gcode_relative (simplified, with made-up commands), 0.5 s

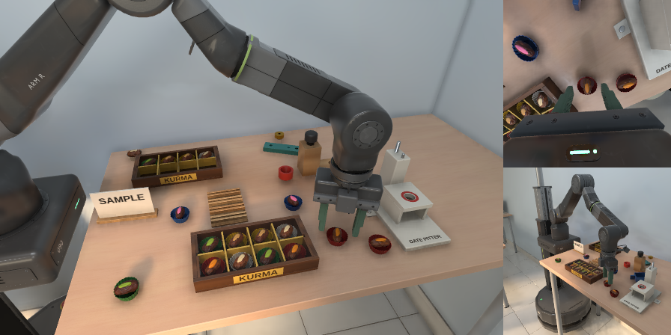R 715 -158 840, 0 0 -100, 90 -44 0, 53. Base. Camera 475 -540 1286, 15 80 -58, 98 -20 -2

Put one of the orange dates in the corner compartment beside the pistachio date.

G91 G1 X-0.3 Y-0.2 Z-13.6
